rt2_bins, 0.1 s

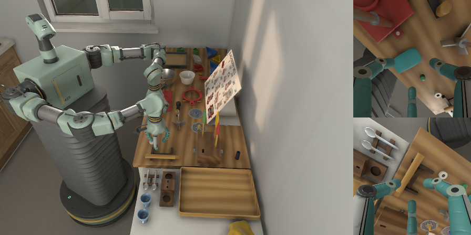R 569 35 116, 0 0 -100, -45 89 0, 49, tips 0 -32 147, 28 16 146, -28 16 147. L 415 256 86, 0 0 -100, 94 35 0, 74, tips 0 45 147, 39 -22 147, -39 -22 147. Base. Camera 1027 -570 959, -37 64 -67, 87 50 0

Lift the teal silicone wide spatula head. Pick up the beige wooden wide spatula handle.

0 130 128 121 138 134 128 167 128 128 128 128 128 128 128 128 128 128 129 120 129 129 130 122 128 128 128 128 128 128 128 128 128 128 128 128
